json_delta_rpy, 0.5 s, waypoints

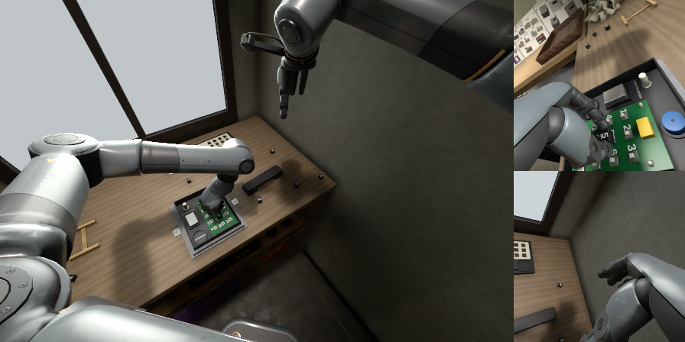R 605 36 380, 0 0 -100, 100 0 0, 96, tips 17 -13 122, 29 106 123, 6 107 125, -18 107 121. L 448 225 51, 0 1 -100, 88 -48 0, 7, tips 17 -29 124, 25 -62 126, 6 -44 68, -13 -41 60. Base. Head 11 48. Camera 127 16 642, 65 13 -75, 20 -98 0

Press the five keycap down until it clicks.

{"right": {"position": {"x": 0.0, "y": 0.1, "z": 0.0}}, "left": {"position": {"x": 0.1, "y": 0.0, "z": -0.3}, "grip": 0.12, "thumb": {"thumb_x": 0.0, "thumb_y": 1.7, "thumb_z": -1.0}, "index": {"index_x": 0.1, "index_y": -4.7, "index_z": -0.9}, "middle": {"middle_x": 0.0, "middle_y": 0.0, "middle_z": 5.1}, "ring": {"ring_x": 0.0, "ring_y": 1.0, "ring_z": 5.1}}}
